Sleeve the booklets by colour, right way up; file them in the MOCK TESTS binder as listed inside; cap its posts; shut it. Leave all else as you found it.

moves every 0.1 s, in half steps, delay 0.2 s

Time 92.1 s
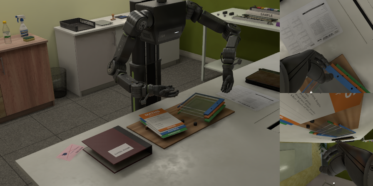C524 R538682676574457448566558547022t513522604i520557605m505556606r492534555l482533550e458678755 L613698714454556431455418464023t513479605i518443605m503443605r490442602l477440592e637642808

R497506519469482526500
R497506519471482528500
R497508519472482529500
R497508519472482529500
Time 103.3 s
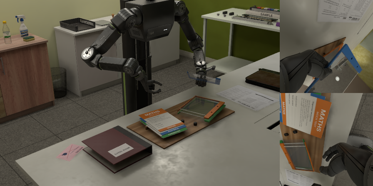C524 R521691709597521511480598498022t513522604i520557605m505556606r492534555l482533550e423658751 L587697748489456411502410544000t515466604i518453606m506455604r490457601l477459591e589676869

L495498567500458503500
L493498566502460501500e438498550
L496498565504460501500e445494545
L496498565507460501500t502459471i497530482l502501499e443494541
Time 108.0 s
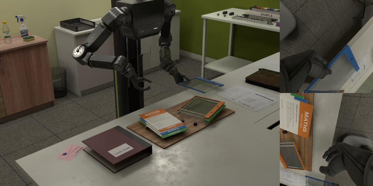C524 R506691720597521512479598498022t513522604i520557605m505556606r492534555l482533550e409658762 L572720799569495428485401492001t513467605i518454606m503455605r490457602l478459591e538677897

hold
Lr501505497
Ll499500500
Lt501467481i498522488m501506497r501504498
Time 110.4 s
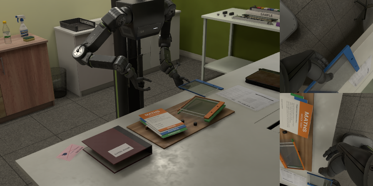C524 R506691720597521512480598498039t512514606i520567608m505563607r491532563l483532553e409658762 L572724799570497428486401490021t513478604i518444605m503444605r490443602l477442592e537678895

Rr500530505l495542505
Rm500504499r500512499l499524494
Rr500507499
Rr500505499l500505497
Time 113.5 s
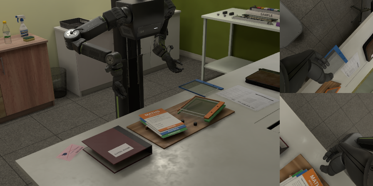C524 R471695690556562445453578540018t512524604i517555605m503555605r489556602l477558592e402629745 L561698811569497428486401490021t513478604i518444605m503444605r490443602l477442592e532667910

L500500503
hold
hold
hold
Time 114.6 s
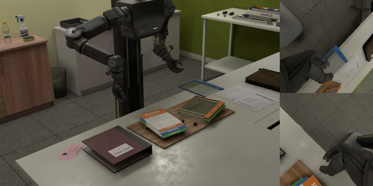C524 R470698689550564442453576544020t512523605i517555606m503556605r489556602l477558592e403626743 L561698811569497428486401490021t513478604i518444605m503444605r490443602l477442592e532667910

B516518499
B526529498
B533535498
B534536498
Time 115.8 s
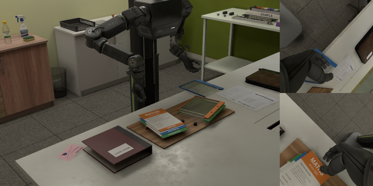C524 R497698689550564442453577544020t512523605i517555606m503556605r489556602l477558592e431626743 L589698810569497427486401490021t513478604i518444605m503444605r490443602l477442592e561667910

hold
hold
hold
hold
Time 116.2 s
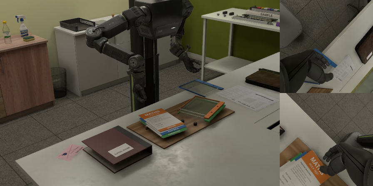C524 R498698689550564442453576544020t512523605i517555606m503556605r489556602l477558592e431626743 L590698810569497428486401490021t513478604i518444605m503444605r490443602l477442592e561667910

hold
R505530497e509512492
R508562494e518546497
R511584491e527578505
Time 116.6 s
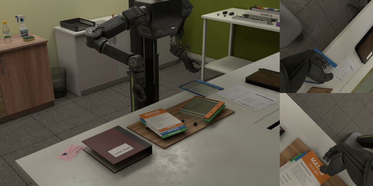C524 R498698689550564442453576544020t512523605i517555606m503556605r489556602l477558592e431626743 L590698810569497428486401490021t513478604i518444605m503444605r490443602l477442592e561667910

R515586492
R518566489
R518540489
R512518492
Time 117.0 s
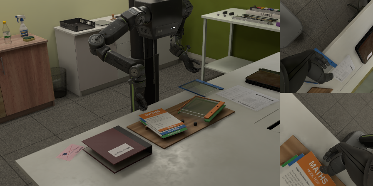C524 R499712687550564442453576544020t512523605i517555606m503556605r489556602l477558592e435637743 L590698810569497427486401490021t513478604i518444605m503444605r490443602l477442592e561667910

R507506495
R507500492
R513498488
R519498482
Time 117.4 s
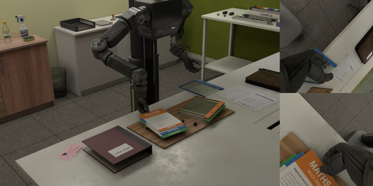C524 R501716685550564442453576544020t512523605i517555606m503556605r489556602l477558592e438644744 L590698810569497428486401490021t513478604i518444605m503444605r490443602l477442592e561667910

R520498480498500499500
R519498482491500492500
R516498488485500487500
R509498492486498488500
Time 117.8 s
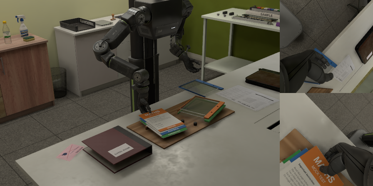C524 R504716682550564442453577544020t512523605i517555606m503556605r489556602l477558592e441647743 L590698810569497428486401490021t513478604i518444605m503444605r490443602l477442592e561667910

R504498498491500492500
R500494500488500490500
R499490502482502484500
R498486506479500479500
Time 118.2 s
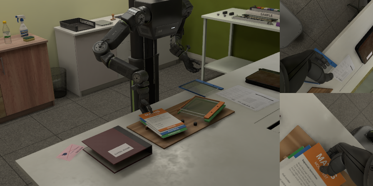C524 R506716680554556437458583538020t512523605i517555606m503556605r489556602l477558592e441648744 L590698810569497428486401490021t513478604i518444605m503444605r490443602l477442592e561667910

R498486506478502476500
R498490506478502473500
R496492505477502472500
R496494505477502472500
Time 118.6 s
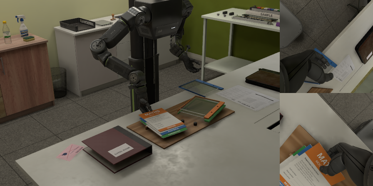C524 R506713680560540431470591527020t512523605i517556606m503556605r489556602l477558592e436646748 L590698810569497428486401490021t513478604i518444605m503444605r490443602l477442592e561667910

R496496505478502473500
R497498503485502481500
hold
hold
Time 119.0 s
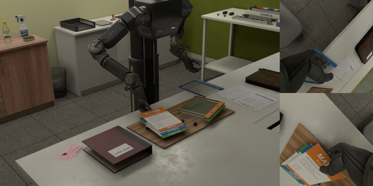C524 R505712681564520426486598515020t512523605i517556606m503556605r489556602l477558592e433649755 L590698810569497428486401490021t513478604i518444605m503444605r490443602l477442592e561667910

Rt500504500i500496500m500497500r500496500l500497500
Rt500506500i500494500m500495500r500494500l500495500
Rt500506500i500493500m500495500r500494500l500495500
Rt500505500i500493500m500494500r500494499l500495500
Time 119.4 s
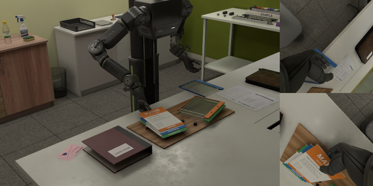C524 R505712681564517426489598513017t512525605i517554606m503555605r489554603l477556592e433650758 L590698810569497428486401490021t513478604i518444605m503444605r490443602l477442592e561667910

Rt500505500i500497500m500494500r500494499l500495500
Rt500505500i500499499m500494500r500494500l500495500
Rt500505500m500494500r500495500l500495500
Rt500502499i500497499m500499499r500494500l500493500
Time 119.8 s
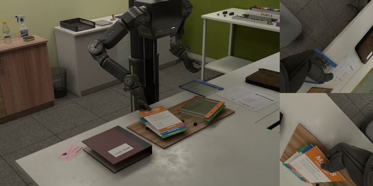C524 R505712681564517426489598513004t513531605i517548606m503547606r489547602l477550592e433650758 L590698810569497428486401490021t513478604i518444605m503444605r490443602l477442592e561667910

Rt502518492i499488496m500496497r501496498
Rt505534479i499480491m501491494r501494497
Rt507541469i499477487m501488493r502492496l502497499
Rt507539471i499476486r501494497
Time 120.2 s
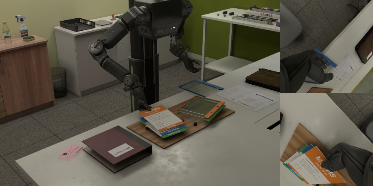C524 R505712681564517426488598513000t513535604i517545605m503545605r489543602l476543592e433651758 L590698810569497428486401490021t513478604i518444605m503444605r490443602l477442592e561667910

R500494503498500499500i499475485l501498499 L501500498499502502500t500501500i500499500m500498500r500499500l500499500
R500472503492500493500t505537473i499474485l500499500 L499498486490508502500
R500446503485500487500l499499500 L495498472482514506500l500499500
R504424501477498480500e482504542 L495498464475520507500
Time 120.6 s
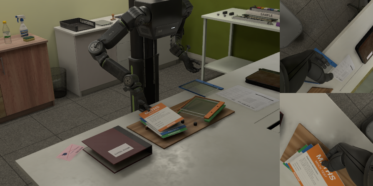C524 R505711681565516425489599512000t514537603i517546605m503544604r490542601l477541591e432650759 L589698809568497427486401492023t513478604i518443605m503443605r490442602l477441592e562667910

R510414501476496479500e488514548 L494498458471522509500
R534410495482490484500r500498499l501500500e495502515 L494498458471522509500
R561410487489480491500e502476464 L493498457472524508500
R586414480497472497500e508448417 L494498455472524508500
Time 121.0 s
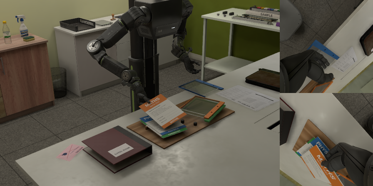C524 R506698681567501425499600501000t515536603i517546605m503543604r490540601l476540591e430651764 L588698802560488421490401507023t513479604i518443605m503442605r490442602l477441592e566668909

R599418477502466501500 L494498455474526509500
R602424480502464504500t504538472i499473484m501491495 L493496457474526509500
R599426483503462505500 L493496459475526507500
R591430487503460505500 L493496459478526507500
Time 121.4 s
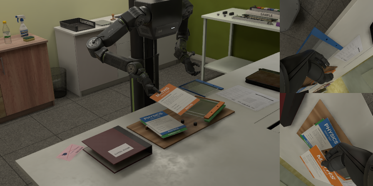C524 R521684677578499438501600499000t515536603i517546605m504543604r489540601l477540591e431644753 L586697794549477416498403525023t513479604i518443605m503442605r490442602l477441592e572669907

R584432491502458504500 L492496461478528507500
R578440499500458503500 L492496461479530506500
R574448509500456503500 L490496462480530504500
R564460518500454500500t502538472m498489494r501499500 L490496462482530506500
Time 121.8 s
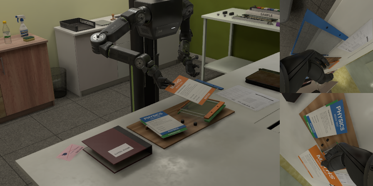C524 R538672675591502458498600501000t515536604i517545605m506544604r489540601l477540591e439633737 L584696786537467413507408538023t513479604i518443605m503442605r490442602l477441592e577671904

R553472527500454500500 L490494462482532506500
R537486537500454497500 L489496464483534504500
R523498547498456496500 L489496464485534502500
R504514559498456493500m500490495r500498499 L490496465486534501500
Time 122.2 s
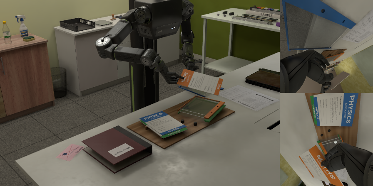C524 R549666679599503484497600501000t514536603i517546605m505544604r490541601l477540591e447638733 L582695779521458412518413546023t513479604i518443605m503442605r490442602l477441592e579674900

R489528567499458492500 L490496465487534502500
R474542576501460490500 L492498467490534499500
R465552580502462491500 L492500467493534499500
R452560586502462491500 L493500468494534498500
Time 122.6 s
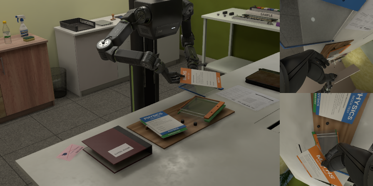C524 R550669690600500510500600500000t515535604i517545605m507544605r490541601l477540591e448641733 L580694772504450413529418548023t513479604i518443605m503442605r490442602l477441592e579677894

R443568590504462490500 L492500469494536498500
R438572592502464489500i498474484m497489493 L492500469495536496500
R441568586504468490500 L493500468498536493500
R460546561502478491500 L496502468501534493500
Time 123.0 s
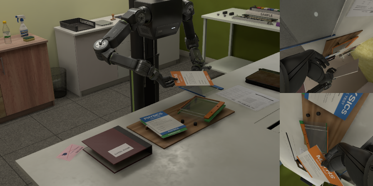C524 R541680706595494532505600502000t514535604i517545605m507544605r490541601l477540591e443643739 L578694766485447417538419545023t513479604i518443605m503442605r490442602l477441592e586679887

R480522533 L501504469504534490500
R495506512 L499504470505534488500
L501504472506532487500
L504506471507532485500
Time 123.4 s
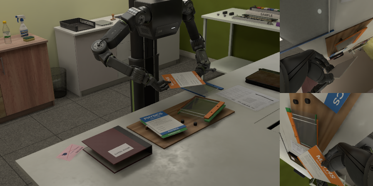C524 R534687715590489543510599504000t514535604i518545605m507544605r490541601l477540591e439646745 L576695760465448422543417536023t513479604i518443605m503442605r490442602l477441592e595679877

L505506470509530484500
L506506471510528482500
L508506473511526481500
L511504472513526479500
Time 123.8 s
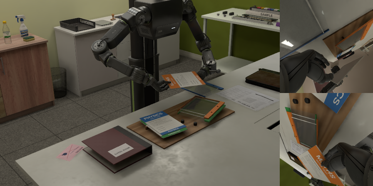C524 R534688715590489543510599504000t514535604i518545605m507544605r490541601l477540591e439646745 L576696754446456428541412524023t513479604i518443605m503442605r490442602l477441592e604677867

L515504471514524478500
L516502469515520476500
Rt502538473m498488494 L518500470517518475500
L518498470518516473500
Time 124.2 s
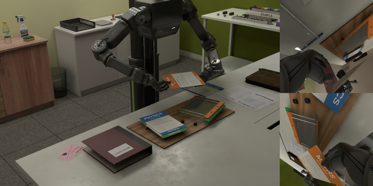C524 R534688715590490543509599504000t514535604i518545605m507544605r490541601l477540591e439646745 L578698749431469435532406511023t513479604i518443605m503442605r490442602l477441592e611673856

Rm499491495r501497499 L522496469518514470500
Rm502495498 L523496470518512470500
L528496471518510470500
L528494471518508470500
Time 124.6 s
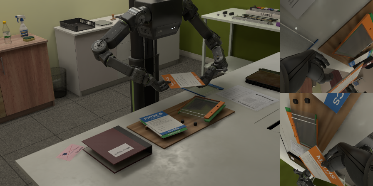C524 R534688715590490543510599504000t514535604i518545605m501543604r490541601l477540591e439646745 L581698743421488440517401498023t513479604i518443605m503442605r490442602l477441592e617668846

Ri497473483m502493496 L528494471516504469500
L529492472516502469500
L529494472516500469500
L531494471516498469500
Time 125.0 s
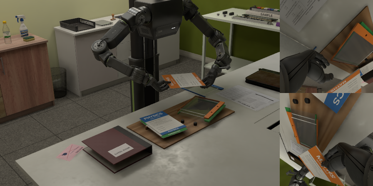C524 R534688715590490543509599504000t514535604i518545605m503544605r490541602l477540591e439646745 L586699738418509443498401487023t513479604i518443605m503442605r490442602l477441592e621661836

L533494471515494468500
L535492469515492465500
L539492468516490463500
L541494464517488459500
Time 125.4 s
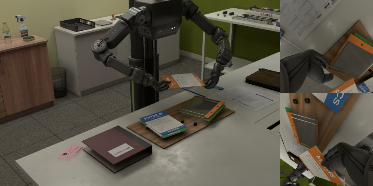C524 R534688715590490543509599504000t514535604i518545605m503544605r490541602l477540591e439646745 L591698732423530444480405477023t513479604i518443605m503442605r490442602l477441592e623654828

L544496464517486459500
L538500469515488465500
L528506477511490472500e487464454
L517518486506494481500
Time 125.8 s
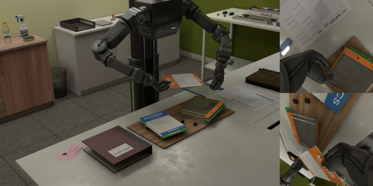C524 R534688715590490543509599504000t514535604i518545605m503544605r490541602l477540591e439646745 L599699726437552443460415466023t513479604i518443605m503442605r490442602l477441592e623647819

L511524494503496487500
L506520500
Rt501538473
hold
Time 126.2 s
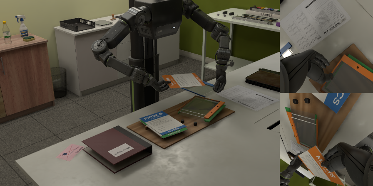C524 R534688715590490543509599504000t514535604i518545605m503544605r490541602l477540591e439646745 L602702723445561443452421461023t513479604i518443605m503442605r490442602l477441592e621643813

L500500503
hold
L499502502
L493522496
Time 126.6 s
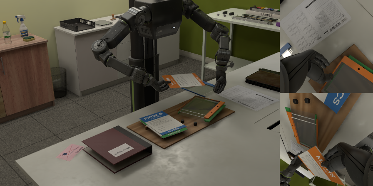C524 R534688715590490543510599504000t514535604i518545605m503544605r490542602l477540591e439646745 L603703723446562443452422461023t513479604i518443605m503442605r490442602l477441592e620643813

L487546491
L482558487
L482558487
L482542487
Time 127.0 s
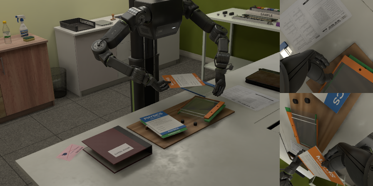C524 R534688715590490543509599504000t514535604i518545605m503544605r490542602l477540591e439646745 L601708722445562443452421461023t513479604i518443605m503442605r490442602l477441592e618645811

L484526488
L488512492
L493502496
L492498493
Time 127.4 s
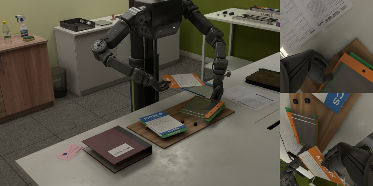C524 R534688715590490543509599504000t514535604i518545605m503544605r490542602l477540591e439646745 L598716719445562443452421461023t513479604i518443605m503442605r490442602l477441592e611648807

L488498490
L483498486
L479498482499500502500m500501501
L477500480493500508500m501503501
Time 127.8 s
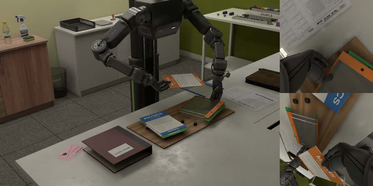C524 R534687716590490543509599504000t514535604i518545605m503544605r490542602l477540591e439646745 L597716717446562443452422460025t513479604i518443605m503440605r490442602l477441592e608647805

L477502480488498511500
L485502490489498509500m501505500
L493498496491498508500m500503500
L497494500488498514500
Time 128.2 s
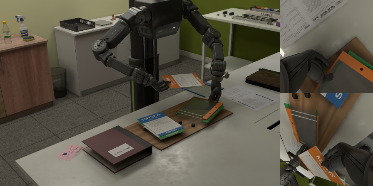C524 R534688715590489543510599504000t514535604i518545605m503544605r490542602l477540591e439646745 L594716714444559441455419463024t513479604i518443605m504442606r490442602l477441592e606647803

L499490504483498520500
L500488506479498524500m500501499
L505486507478498526500m500499499
L505488507479498527500m500498500
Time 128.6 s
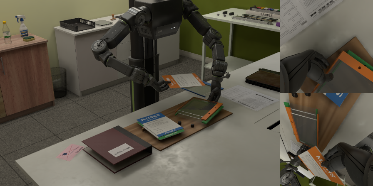C524 R534688715590489543510599504000t513535604i518545605m503544605r490542602l477540591e439646745 L594714714439547436464412470022t513479604i518443605m504444605r490442602l477441592e608650807

L505492507478498528500
L503494505478498528500
L505496504479498527500
L502498504486498519500
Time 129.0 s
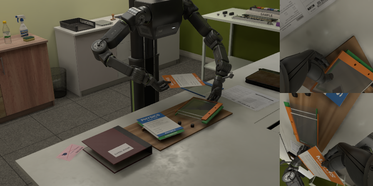C524 R534688715590490543509599504000t514535604i518545605m503544605r490542602l477540591e439646745 L594712714434530431478405480023t513479604i518443605m504443605r490442602l477441592e610653811

Rt501537474i497473482m500493497
hold
Lt500498500i500503500m500503500r500502500l500503500
Lt500496500i500505500m500505500r500504500l500505500
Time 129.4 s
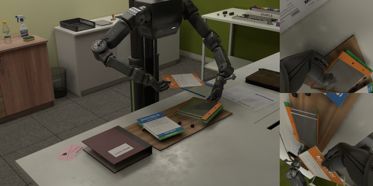C524 R534688715590490543509599504000t513535604i518545605m503544605r490542602l477540591e439646745 L594712714433517428488402487023t513479604i518443605m504442605r490442602l477441592e609657814

Li500505500m500505500l500505500
Lt500497500i500505500m500505500r500504500l500505500
Lt500497501i500506500m500505500r500504500l500505500
Lt500497501i500506500m500505500r500504500l500505500
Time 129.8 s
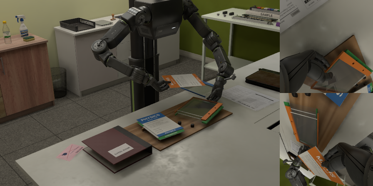C524 R534688715590490543510599504000t513535604i518544605m502544605r490542602l477540591e439646745 L594712714433517428488402487015t513475604i518447606m504447605r490446602l477446592e609657814

Lt500496500i500506500m500505500r500504500l500505500
Lt500494500i500507500m500505500r500504500l500505500
Lt500494500i500506500m500506500r500504500l500505500
Lt500494500i500505499r500504500
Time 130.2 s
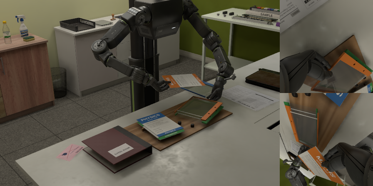C524 R534688715590490543510599504000t513535604i518544605m502544605r490542602l477540591e439646745 L594712714433517428488402487006t513472605i518453606m504453606r490451602l477452592e609657814

Lm500501499r500505500l500503500
Lt501488495i499508497m500502498r500508500l500505500
Lt503474486i498516493m500506496
Lt504470482i498518491m500507496
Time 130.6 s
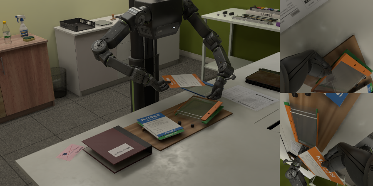C524 R534688715590490543510599504000t513535604i518544605m502544605r490542602l477540591e439646745 L594712714433517428488402487000t513466605i518457606m504458605r490456602l477456592e609657814

Lt504480490i498513494m501504498
Lt503492496i500507497m501502499
Lt502502499i500501499m501500500
Lt500504500i499500500m499499500
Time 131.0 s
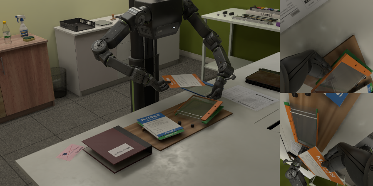C524 R534688715590490543510599504000t513535604i518544605m502544605r490542602l477540591e439646745 L594712714433517428488402487000t511460602i519460605m503458604r490462602l477460592e609657814

L499496504
hold
L499496504
Lm501500500
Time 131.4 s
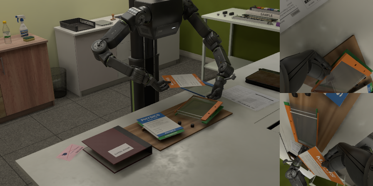C524 R534688715590490543510599504000t513535604i518544605m502544605r490542602l477540591e439646745 L594712714433517428488402487000t511464602i519458606m503457604r490462602l477460592e609657814

hold
Lt501499500m501501500
Li499502499m500501500
L505494510t501500501i500501500m500499501r499499501l500498500
L516486522t501506501i500494501m500494501r499491501l498492501
L525480529504502495500t501512501i501486501m500490500r499486501l499485501
